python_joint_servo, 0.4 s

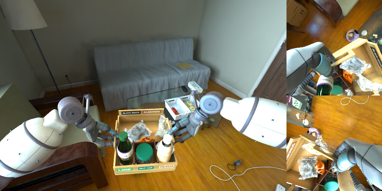R joints 79 51 -80 111 93 -71 132, 573 -64 1004, -21 85 -48, 9 -47 -88, 4, tips 20 52 151, 29 75 154, 5 78 154. L joints 25 49 -14 126 72 -94 145, 518 198 1007, 19 -86 -47, 10 -46 88, 5, tips 22 -49 152, 29 -74 153, 5 -76 153. Torso joints 546. Base. Head 8 36. Camera 146 13 1541, 80 11 -59, 14 -99 0
right.servo_j([1.383, 0.893, -1.391, 1.933, 1.620, -1.247, 2.310])
right.gripper.move(0.004)
right.move_thumb(0.020, 0.052, 0.151)
right.move_index(0.029, 0.075, 0.154)
right.move_middle(0.005, 0.078, 0.154)
left.servo_j([0.430, 0.848, -0.247, 2.204, 1.257, -1.644, 2.536])
left.gripper.move(0.005)
left.move_thumb(0.022, -0.049, 0.152)
left.move_index(0.029, -0.074, 0.153)
left.move_middle(0.005, -0.076, 0.153)
torso.move(0.546)
base.move(0.000, 0.000, 0.000)
head.move(0.141, 0.627)

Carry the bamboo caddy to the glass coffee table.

right.servo_j([1.383, 0.904, -1.386, 1.932, 1.635, -1.250, 2.305])
right.gripper.move(0.000)
right.move_thumb(0.027, 0.078, 0.139)
right.move_index(0.029, 0.054, 0.145)
right.move_middle(0.005, 0.065, 0.149)
left.servo_j([0.421, 0.854, -0.232, 2.209, 1.268, -1.640, 2.539])
left.gripper.move(0.000)
left.move_thumb(0.027, -0.073, 0.141)
left.move_index(0.029, -0.052, 0.143)
left.move_middle(0.006, -0.063, 0.148)
torso.move(0.547)
base.move(0.007, 0.003, 0.057)
